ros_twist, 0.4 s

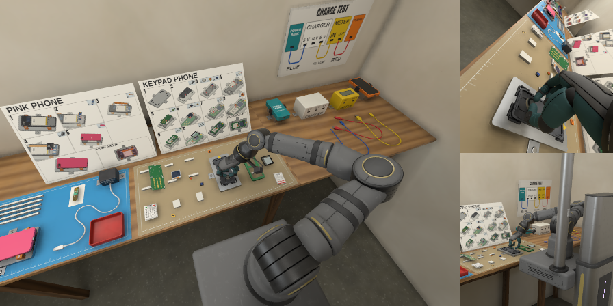R 408 4 28, 1 -1 -100, 26 97 -1, 1, tips 15 28 90, 15 47 92, 5 36 57. Base. Camera 11 133 693, 59 -21 -78, -33 -94 0

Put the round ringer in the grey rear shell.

twist: {linear: {x: -0.006, y: 0.002, z: -0.016}, angular: {x: -0.11, y: -0.42, z: 0.00}}
gripper: {position: 0.001}
thumb: {thumb_x: 0.000, thumb_y: 0.000, thumb_z: 0.000}
index: {index_x: 0.000, index_y: 0.000, index_z: 0.000}
middle: {middle_x: 0.000, middle_y: 0.000, middle_z: 0.000}
cmd_vel: {linear: {x: 0.000, y: 0.000}, angular: {z: 0.000}}
